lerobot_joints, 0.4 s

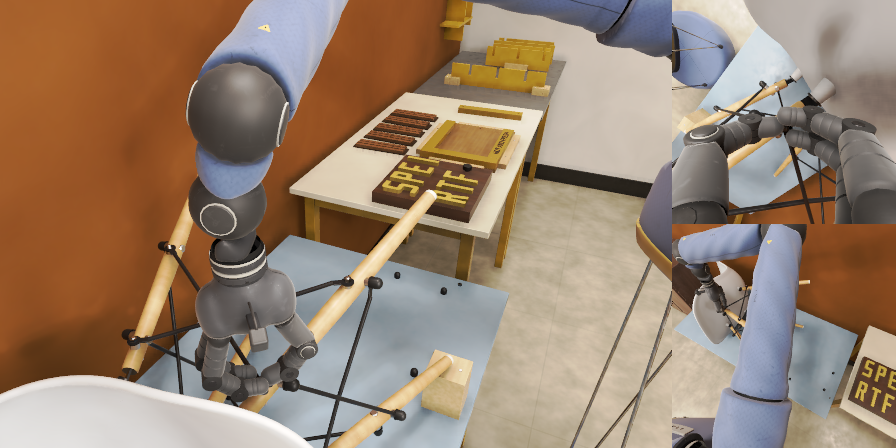R joints 105 12 -113 94 -71 15 160, 753 54 373, -5 -1 -100, 98 20 -5, 0, tips 0 -12 159, 15 2 156, -15 13 161. Torso joints 756. Base. Camera 686 528 889, -5 -86 -51, -100 6 0
{"j1.pos": 104.7, "j2.pos": 12.3, "j3.pos": -112.7, "j4.pos": 94.3, "j5.pos": -70.5, "j6.pos": 15.5, "j7.pos": 159.6, "grip.pos": 0, "thumb_x.pos": 0.0, "thumb_y.pos": -12.0, "thumb_z.pos": 159.3, "index_x.pos": 15.2, "index_y.pos": 1.9, "index_z.pos": 156.1, "middle_x.pos": -15.2, "middle_y.pos": 13.2, "middle_z.pos": 161.3, "t1.pos": 756.0, "forward.pos": 0.0, "left.pos": 0.0, "turn_left.pos": 0.0}

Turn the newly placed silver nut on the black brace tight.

{"j1.pos": 104.7, "j2.pos": 12.3, "j3.pos": -112.7, "j4.pos": 94.3, "j5.pos": -70.5, "j6.pos": 15.5, "j7.pos": 159.4, "grip.pos": 6, "thumb_x.pos": 0.0, "thumb_y.pos": -16.6, "thumb_z.pos": 159.3, "index_x.pos": 15.2, "index_y.pos": 12.9, "index_z.pos": 158.6, "middle_x.pos": -15.2, "middle_y.pos": 15.4, "middle_z.pos": 160.3, "t1.pos": 755.9, "forward.pos": 0.0, "left.pos": 0.0, "turn_left.pos": 0.0}
